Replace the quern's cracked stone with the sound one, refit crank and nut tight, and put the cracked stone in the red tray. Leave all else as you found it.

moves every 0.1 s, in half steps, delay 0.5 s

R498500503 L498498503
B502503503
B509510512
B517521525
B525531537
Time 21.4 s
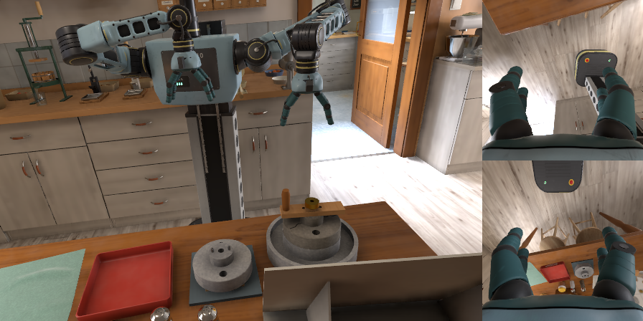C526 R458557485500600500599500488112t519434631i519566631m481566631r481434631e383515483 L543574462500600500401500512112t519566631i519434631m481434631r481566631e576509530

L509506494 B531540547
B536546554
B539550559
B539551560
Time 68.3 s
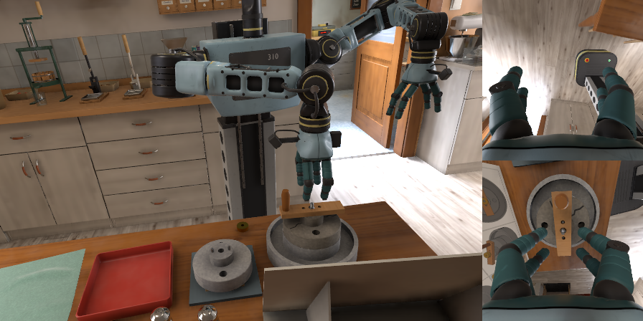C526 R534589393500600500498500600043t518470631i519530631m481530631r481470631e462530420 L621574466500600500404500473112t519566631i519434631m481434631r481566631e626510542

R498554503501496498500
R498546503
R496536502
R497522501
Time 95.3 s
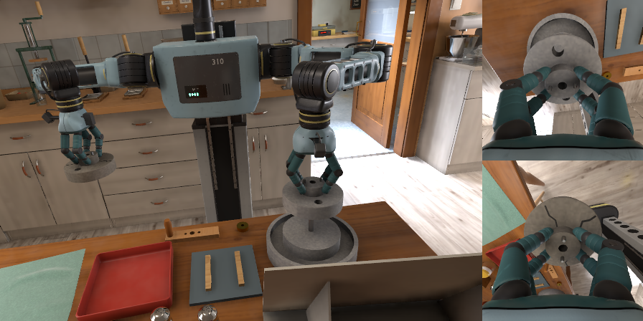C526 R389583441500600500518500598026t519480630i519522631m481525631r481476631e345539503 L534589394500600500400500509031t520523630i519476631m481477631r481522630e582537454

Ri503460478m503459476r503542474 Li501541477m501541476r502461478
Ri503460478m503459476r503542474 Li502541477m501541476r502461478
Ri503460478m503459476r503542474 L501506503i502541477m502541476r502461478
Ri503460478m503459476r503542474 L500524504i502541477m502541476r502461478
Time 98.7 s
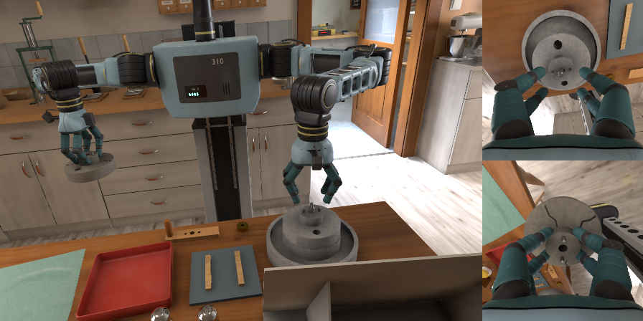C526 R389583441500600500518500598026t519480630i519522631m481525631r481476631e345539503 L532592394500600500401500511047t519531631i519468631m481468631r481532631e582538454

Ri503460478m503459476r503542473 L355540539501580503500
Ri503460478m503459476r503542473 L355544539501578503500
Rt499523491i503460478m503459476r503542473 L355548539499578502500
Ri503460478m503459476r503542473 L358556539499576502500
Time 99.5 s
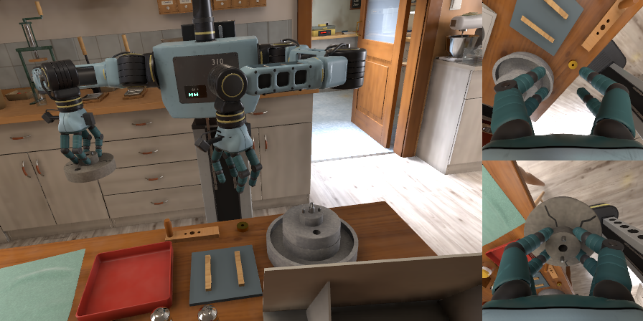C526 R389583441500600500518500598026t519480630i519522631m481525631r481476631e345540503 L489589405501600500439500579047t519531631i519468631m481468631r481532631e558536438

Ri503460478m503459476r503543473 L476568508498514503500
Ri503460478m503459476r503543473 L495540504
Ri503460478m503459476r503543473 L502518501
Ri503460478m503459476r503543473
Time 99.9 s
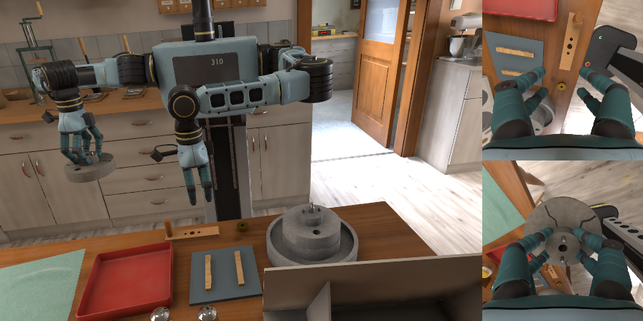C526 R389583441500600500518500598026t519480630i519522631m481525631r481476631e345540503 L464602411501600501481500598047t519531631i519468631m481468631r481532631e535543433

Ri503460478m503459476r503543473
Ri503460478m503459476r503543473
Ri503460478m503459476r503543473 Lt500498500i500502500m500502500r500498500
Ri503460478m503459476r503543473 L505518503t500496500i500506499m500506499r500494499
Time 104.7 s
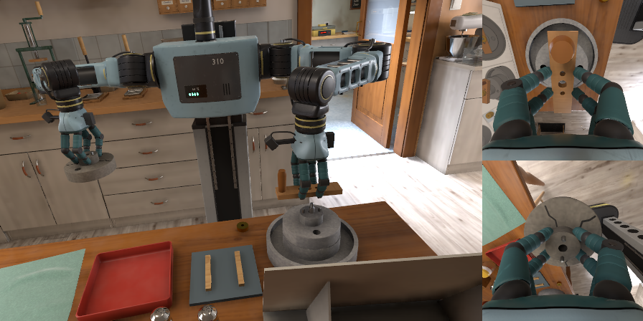C526 R389583441500600500518500598026t519480630i519522631m481525631r481476631e345539503 L532590394499600500493500600028t519522630i519478630m481478631r481522630e581536453

Ri504460479m504459476r504543473
Ri504460478m504459475r504543472
Ri504460478m504459476r504543473
Ri504460478m504459476r504543473
Ri504460478m504459476r504543473
Ri504460478m504459476r504543473 L503506502
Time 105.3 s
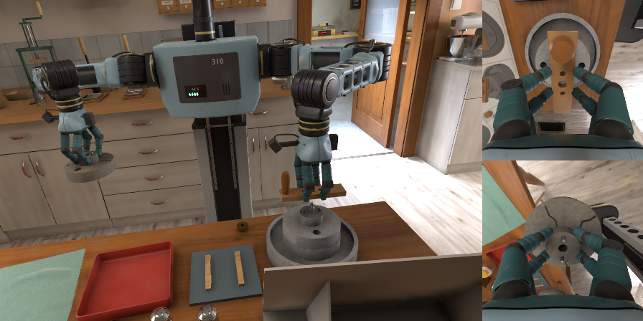C526 R389583441500600500518500598026t518479630i519522631m481525631r481476631e345539503 L533591393500600500493500600028t519522630i519478630m481478631r481522630e582536454

Ri504460478m504459476r504543473 L503516502500502500500
Ri504460478m504459476r504543473 L503526502
Ri504460478m504459476r504543473 L502530504
Ri504460478m504459476r504543473 L502530504
Ri504460478m504459476r503543473 L502528504
Ri504460478m504459476r503543473 L502524504
Ri504460478m504459476r503543473 L502520504
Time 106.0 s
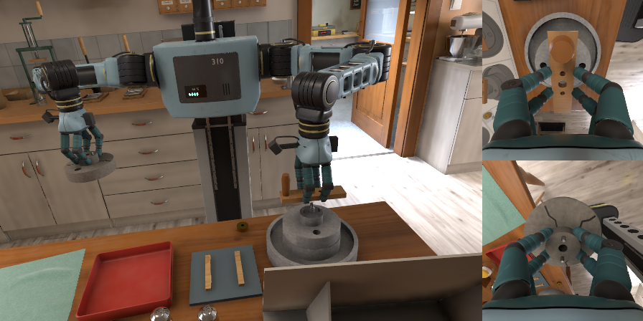C526 R389583441500600500518500598026t518479630i519522631m481525631r481476631e345539503 L534593393500600500494500600028t519522630i519478630m481478631r481522630e582537454

Ri504460478m504459476r503543473 L502518504
Ri504460478m504459476r503543473 L503516502
Ri504460478m504459476r503543473 L502512501
Ri504460478m504459476r503543473 L502508501
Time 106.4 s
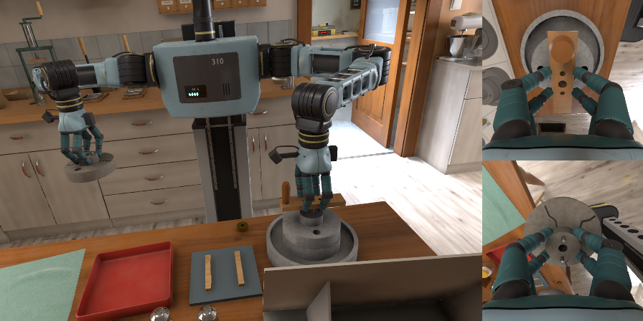C526 R389583441500600500518500598026t518479630i519522631m481525631r481476631e345539503 L534598393500600500494500600028t519522630i519478630m481478631r481522630e582538454

Ri504460478m504459476r503543473
Ri504460478m504459476r503543473
Ri504460478m504459476r503543473
Ri504460478m504459476r503543473
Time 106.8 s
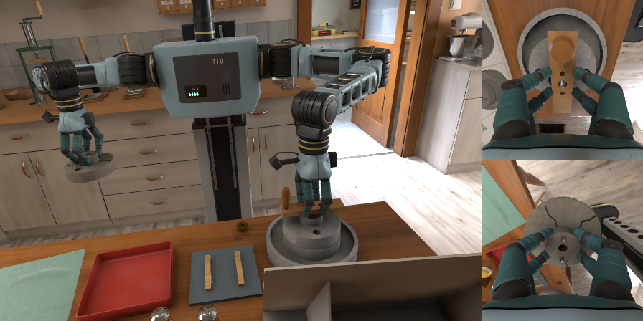C526 R389583441500600500518500598026t518479630i519522631m481525631r481476631e345539503 L534602393500600500494500600028t519522630i519478630m481478631r481522630e581540453

Ri504460478m504459476r503543473
Ri504460478m504459476r503543473
Ri504460478m504459476r503543473 Lt500491498i500515495m500516495r500484495
Ri504460478m504459476r503543473 L502498504t500498500i500505499m500505499r500495499
Ri504460478m504459476r503543473 L502496504t500501500i500499500m500499500r500501500
Ri504460478m504459476r503543473 L502494504t500503500i500497500m500497500r500503500
Ri504460478m504459476r503543473 L501488503
Ri504460478m504459476r503543473 L501470503
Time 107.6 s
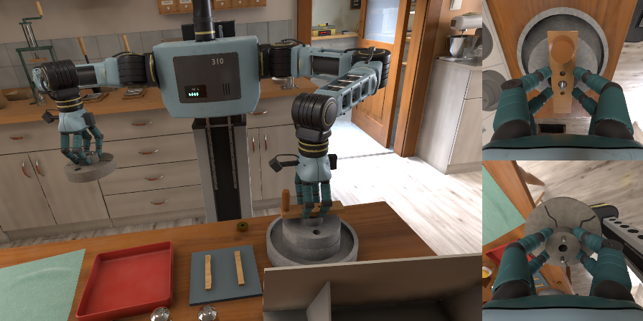C526 R389583441500600500518500598026t518479630i519522631m481525631r481476631e345539503 L534602393500600500494500600028t519522630i519478630m481478631r481522630e581540453

Ri504460478m503459476r503543473 L501444503500498500500i500499500m500498500r500501500
Ri504460478m503459476r503543473 L499414506500486500500t500501500i500499500r500501500
Ri504460478m503459476r503543473 L492398509500466500500i500498500r500502500
Ri504460478m503459476r503543473 L479408515500430500500t500501500m500499500
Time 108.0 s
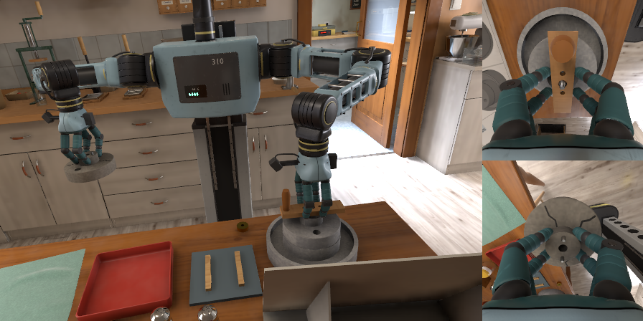C526 R389583441500600500518500598026t518479630i519522631m481525631r481476631e345539503 L534602394500600500494500600034t519525630i519475631m481475631r481525631e581540454

Ri504460478m503459476r503543473 L467438522500396500500e489472491
Ri504460478m503459476r503543473 L461476525502372501500e489480491
Ri504460478m503459476r503543473 L458504526502364501500e491490492
Ri504460478m503459476r503543473 L458522526501362503500e489504488
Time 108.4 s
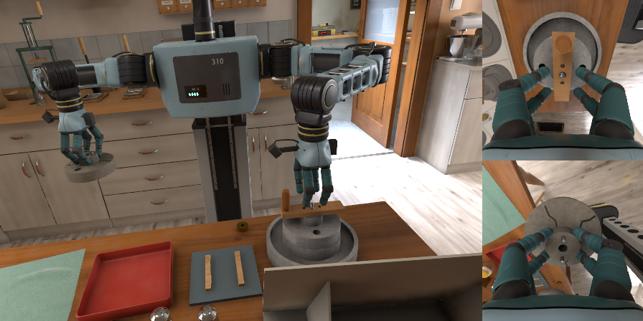C526 R389583441500600500518500598026t518479630i519522631m481525631r481476631e345539503 L533592394500600500490500599036t519526630i519474631m481474631r481526631e582538454

Ri504460478m503459476r503543473 L458530526500362500500e490510489
Ri504460478m503459476r503543473 L457534527499362502500e489510488
Ri504460478m503459476r503543473 L457536527499362502500
Ri504460478m503459476r503543473 L457536527499360502500
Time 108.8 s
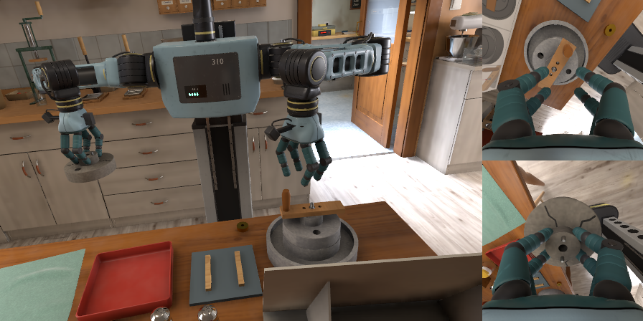C526 R389583441500600500518500598026t518479630i519522631m481525631r481476631e345540503 L527582397500600500435500576038t519527630i519473631m481473631r481527631e581533453

Ri504460478m503459476r503543473 L460536527500360500500
Ri504460478m503459476r503543473 L460536527502360501500
Ri504460478m503459476r503543473 L457536527501362503500
Ri503460478m503459476r503543473 L457536527499362502500e480512483
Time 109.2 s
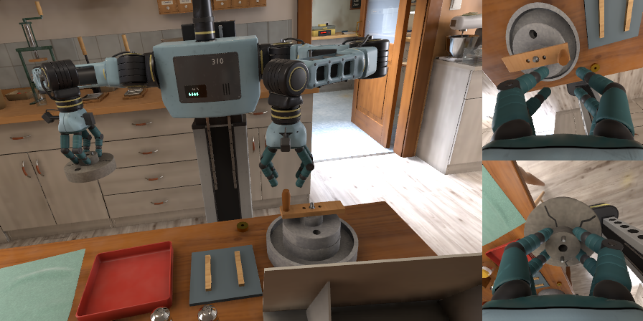C526 R389583441500600500518500598026t518479630i519522631m481525631r481476631e345539503 L519588401500600500400500495038t519527630i519473631m481473631r481527631e578534450

Ri503460478m503459476r503543473 L457534527499362502500e478510482
Ri503460478m503459476r503543473 L458534526500362500500e477508481
Ri503460478m503459476r503543473 L460536527502362501500
Ri503460478m503459476r503543473 L458538526501362503500
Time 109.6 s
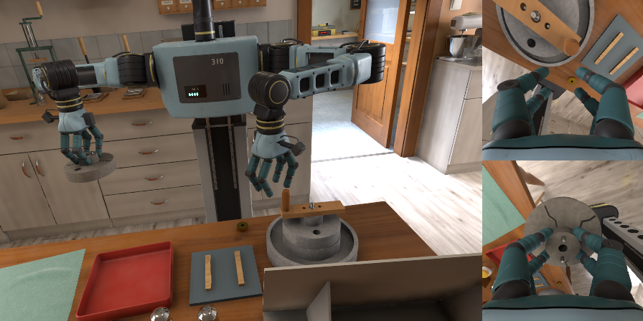C526 R389583441500600500518500598026t518479630i519522631m481525631r481476631e345539503 L512594405500600500428500430038t519527630i519473631m481473631r481527631e576536448

Ri503460478m503459476r503543473 L460544527499362502500
Ri503460478m503459476r503543473 L460556527499366502500
Ri503460478m503459476r503543473 L464566524500378500500
Ri503460478m503459476r503543473 L474570519501412503500
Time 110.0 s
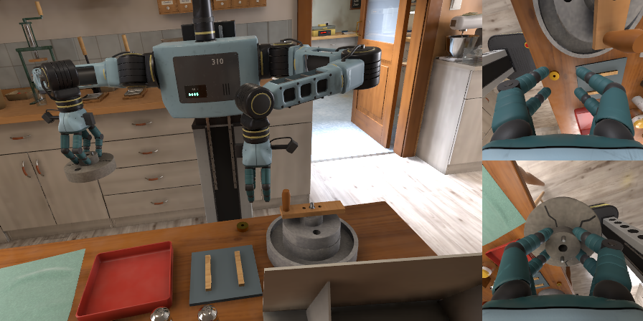C526 R389583441500600500518500598026t518479630i519522631m481525631r481476631e345539503 L504600409500600500502500400038t519527630i519473631m481473631r481527631e573538446

Ri503460478m503459476r503543473 L486562510499450502500
Ri503460478m503459476r503543473 L497542505499480502500
Ri503460478m503459476r503543473
Ri503460478m503459476r503543473
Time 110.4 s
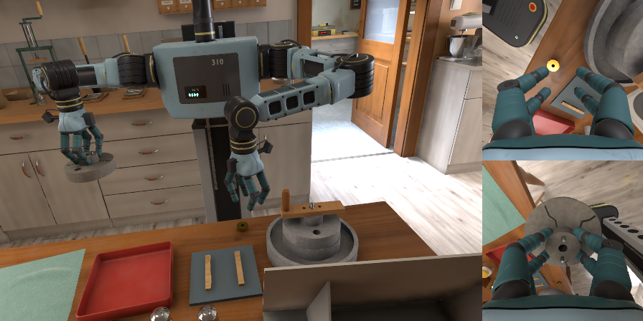C526 R389583441500600500518500598026t518479630i519522631m481525631r481476631e345540503 L496610414500600500579499438038t519527630i519473631m481473631r481527631e567543442

Ri503460478m503459476r503543473
Ri503460478m503459476r503543473
Rt499523490i503460477m503459476r503543472 Lm500501500r500499500
Ri503460477m503459476r503543472 L501510506t500496500i500504500m500505500r500496500
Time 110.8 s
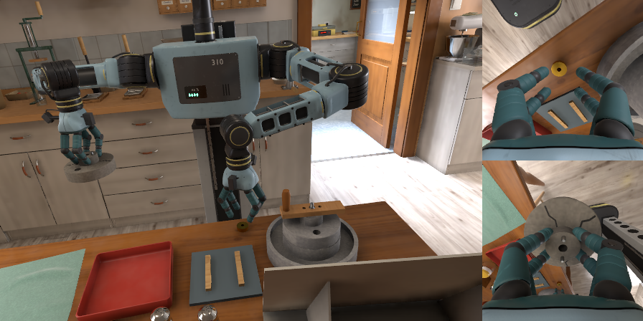C526 R389583441500600500518500598026t518479630i519522631m481525631r481476631e345540503 L494618415500600500590500457038t519527630i519473631m481473631r481527631e565547441

Ri503460477m503459476r503543472 L496528510
Ri503460477m503459476r503543472 L495542511m500504500r500496500
Ri503460477m503459476r503543472 L496548510t500500501i500501500m500501500r500499500
Ri503460477m503459476r503543472 L499544506t500496499i500507498m500508498r500493498
Ri503460477m503459476r503543472 L500538504t500501500i500500501m500501500r500500501
Ri503460477m503459476r503543472 L501524503t500494498i500508498m500509497r500492498
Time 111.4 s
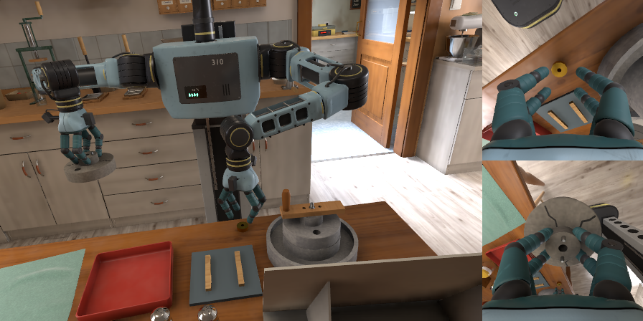C526 R389583441500600500518500598026t518479630i519522631m481525631r481476631e345540503 L494619415500600500590500457035t519525630i519474631m481475631r481526631e564549441

Ri503460477m503459476r503543472 L502512504t500501501i500499501m500499501r500501501
Ri503460477m503459476r503543472 Lt500495499i500508498m500507498r500492498
Ri503460477m503459476r503543472 Lt500502501i500497501m500495501r500503501
Ri503460477m503459476r503543472 Lm500495501
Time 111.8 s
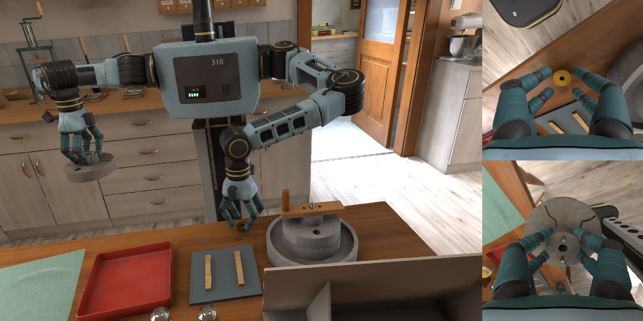C526 R389583441500600500518500598026t518479630i519522631m481525631r481476631e345540503 L493626416500600500590500457029t519523631i519477630m481479631r481522630e563552441

Ri503460477m503459476r503543472
Ri503460477m503459476r503543472 Lt500496501i500503501m500503501r500497501
Ri503460477m503459476r503543472 Lt500496500m500504500
Ri503460477m503459476r503543472 Lt500495500m500504500
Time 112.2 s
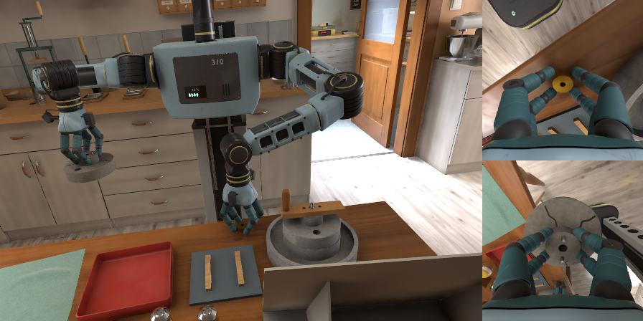C526 R389583441500600500518500598026t518479630i519522631m481525631r481476631e345540503 L493630416500600500590500457023t519520630i519481630m481483630r481519630e562553441

Ri503460477m503459476r503543472 Lt500495500i500505500m500505500r500495500
Ri503460477m503459476r503543472 Lt500495500i500505500r500494500
Ri503460477m503459476r503543472 Lt500495500i500505500m500504500
Ri503460477m503459476r503543472 Lt500495500i500505500m500505500r500499500
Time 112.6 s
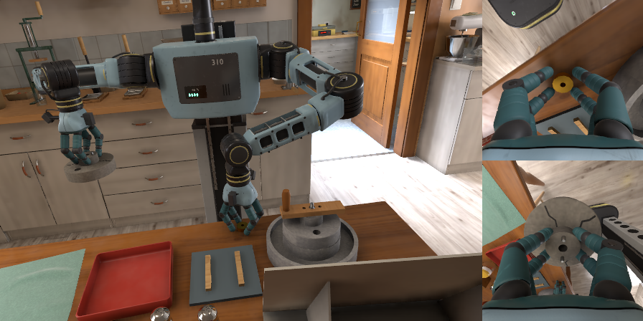C526 R389583441500600500518500598026t518479630i519522631m481525631r481476631e345540503 L493630416500600500590500457023t519519631i519481631m481481631r481519631e562553441

Ri503460477m503459476r503543472 Lt500500499i500505500m500499500
Ri503460477m503459476r503543472 Lt500498499i500503499m500503499r500495499
Ri503460477m503459476r503543472 Lt500495497i500508496m500508496r500490496
Ri503460477m503459476r503543472 Lt500492497i500511495m500512495r500486495
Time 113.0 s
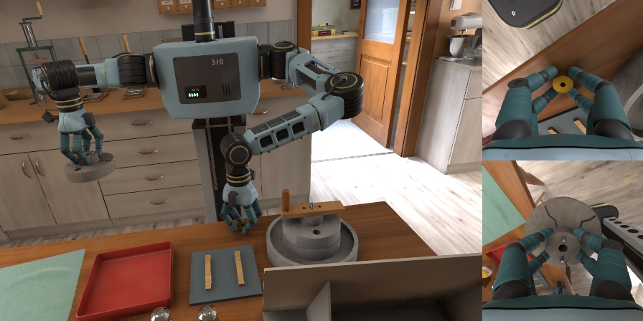C526 R389583441500600500518500598026t518479630i519522631m481525631r481476631e345540503 L493630416500600500590500457011t519513631i519486631m481485631r481514632e562553441

Ri503460477m503459476r503543472
Ri503460477m503459476r503543472 L502494501
Ri503460477m503459476r503543472 L502474501m500510496r500489495e504480498
Ri503460477m503459476r503543472 L504444500500498500500
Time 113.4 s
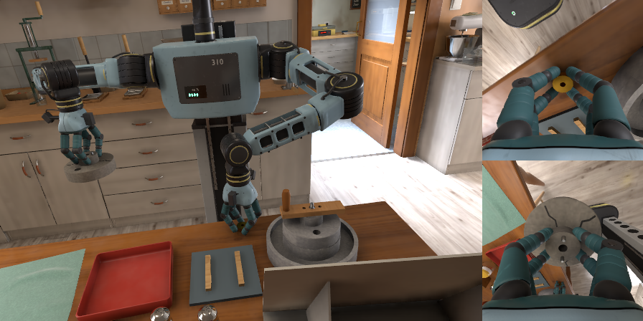C526 R389583441500600500518500598026t518479630i519522631m481525631r481476631e345540503 L493630416500600500590500457007t519512631i519489631m481486631r481513632e562553441

Ri503460477m503459476r503543472 L514406497500494500500t500495498r500488495
Ri503460477m503459476r503543472 L525376490500488500500t500494498i500511495m500511496
Ri503460477m503459476r503543472 L543358480500478500500
Ri503460477m503459476r503543472 L560354472500468500500
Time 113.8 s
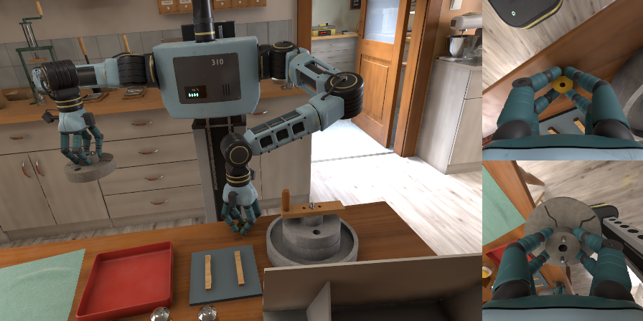C526 R389583441500600500518500598026t518479630i519522631m481525631r481476631e345540503 L493630416500600500590500457003t519509630i519490630m481488630r481511631e562553441

Ri503460477m503459476r503543472 L578362462502456501500
Ri503460477m503459476r503543472 L595374451502448501500
Ri503460477m503459476r503543472 L609388443503440499500
Ri503460477m503459476r503543472 L619404438501434498500
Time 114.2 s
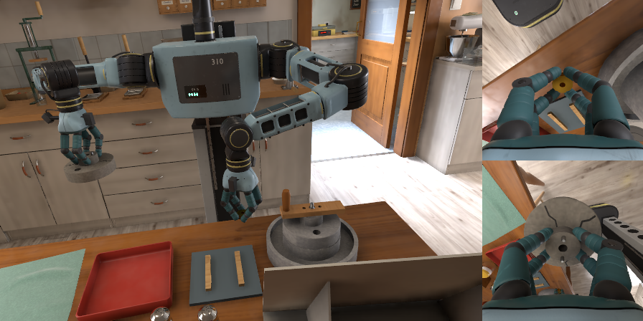C526 R389583441500600500518500598026t518479630i519522631m481525631r481476631e345539503 L495613415500600499592500461002t519508630i519491630m481489630r481510631e567544442

Ri503460477m503459476r503543472 L627434433501428498500
Ri503460477m503459476r503543472 L626472435500430500500e526486526
Ri503460477m503459476r503543472 L596524452500448500500
Ri503460477m503459476r503543472 L561562470498468499500
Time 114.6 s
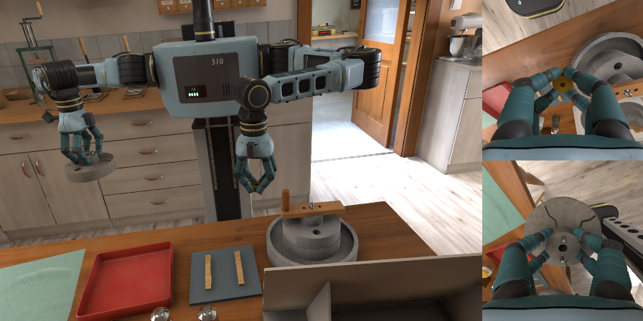C526 R389583441500600500518500598026t518479630i519522631m481525631r481476631e345540503 L506593409499600499598501481001t519508630i519491630m481489630r481510631e574537446

Ri503460477m503459476r503543472 L529576487
Ri503460477m503459476r503543472 L514564497
Ri503460477m503459476r503543472 L506538501
Ri503460477m503459476r503543472
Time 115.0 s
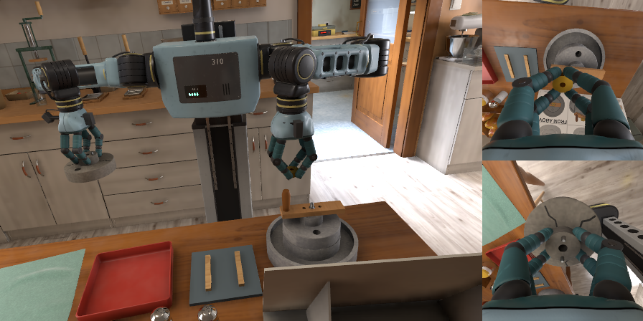C526 R389583441500600500518500598026t518479630i519522631m481525631r481476631e345539503 L526581397499600500598501521001t519508630i519491630m481489630r481510631e580533452

Ri503460477m503459476r503543472 L502504504
Ri503460477m503459476r503543472
Ri503460477m503459476r503543472
Ri503460477m503459476r503543472
